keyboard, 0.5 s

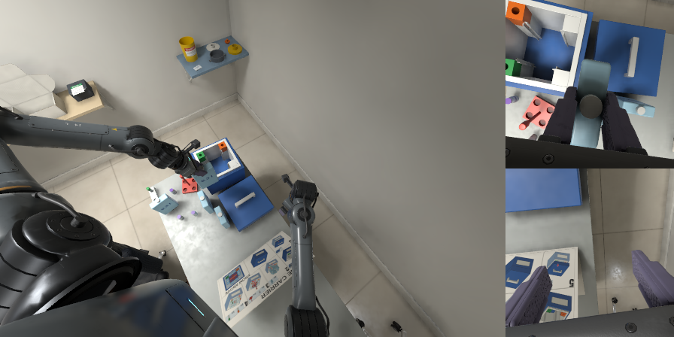R 166 781 190, -1 100 3, 78 -1 63, 94. L -219 697 321, 32 93 19, 51 -1 -86, 32. Base. Camera 1073, 0 91 42, 100 0 0

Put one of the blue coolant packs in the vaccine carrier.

L> d40 f17 w83 e2 x32
